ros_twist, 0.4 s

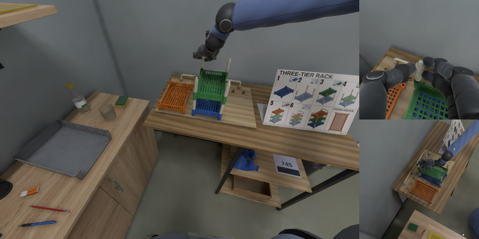R 993 -189 261, 80 0 -60, 1 -100 2, 10, tips 0 -17 176, 15 16 178, -15 16 178. Base. Camera 137 -9 629, 69 -3 -72, -5 -100 0

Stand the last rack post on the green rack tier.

twist: {linear: {x: 0.000, y: -0.001, z: -0.042}, angular: {x: 0.00, y: 0.00, z: 0.00}}
gripper: {position: 0.000}
thumb: {thumb_x: 0.000, thumb_y: 0.000, thumb_z: 0.000}
index: {index_x: 0.000, index_y: 0.000, index_z: 0.000}
middle: {middle_x: 0.000, middle_y: 0.000, middle_z: 0.000}
cmd_vel: {linear: {x: 0.000, y: 0.000}, angular: {z: 0.000}}
